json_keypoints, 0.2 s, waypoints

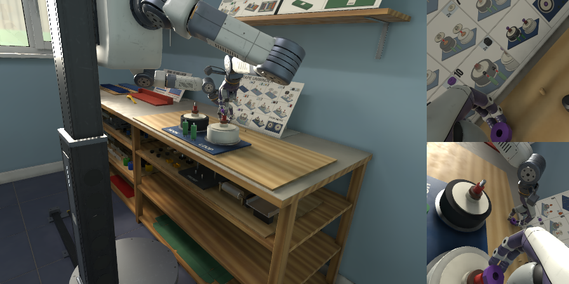R 432 -97 963, 4 -2 -100, 49 87 0, 23, tips 15 27 124, 24 65 125, 6 65 125, -10 42 56, -22 42 51. L 653 134 826, 0 0 -100, -97 26 0, 23, tips 15 -29 124, 23 -67 125, 6 -68 125, -10 -40 61, -21 -40 55. Base. Camera -333 -915 1208, 62 71 -33, 77 -64 5
{"right": {"points": [426.8, -94.0, 1082.6, 421.3, -115.2, 962.7, 442.7, -77.8, 962.8], "thumb": [15.1, 27.1, 124.1], "index": [23.9, 65.2, 124.9], "middle": [6.0, 65.3, 125.1], "ring": [-10.1, 42.2, 56.1], "little": [-21.9, 42.0, 51.0]}, "left": {"points": [653.2, 133.7, 946.2, 632.2, 139.3, 826.2, 674.1, 128.2, 826.2], "thumb": [15.4, -28.9, 123.5], "index": [23.4, -66.7, 125.1], "middle": [6.4, -67.7, 124.7], "ring": [-9.6, -40.2, 60.6], "little": [-20.9, -40.0, 55.2]}, "base": [0.0, 0.0, 0.000]}

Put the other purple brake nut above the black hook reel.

{"right": {"points": [426.6, -94.0, 1082.7, 424.9, -108.7, 962.8, 438.8, -84.3, 962.9], "thumb": [16.8, 47.0, 118.1], "index": [22.5, 57.0, 122.6], "middle": [5.5, 55.8, 121.7], "ring": [-10.4, 42.0, 56.4], "little": [-21.2, 41.2, 51.6]}, "left": {"points": [648.9, 133.7, 971.2, 635.3, 137.3, 851.2, 662.8, 130.0, 851.2], "thumb": [16.5, -45.1, 119.3], "index": [22.3, -58.3, 123.0], "middle": [6.3, -58.9, 122.4], "ring": [-9.7, -40.3, 58.5], "little": [-20.9, -40.0, 53.2]}, "base": [-0.1, 0.0, 0.000]}
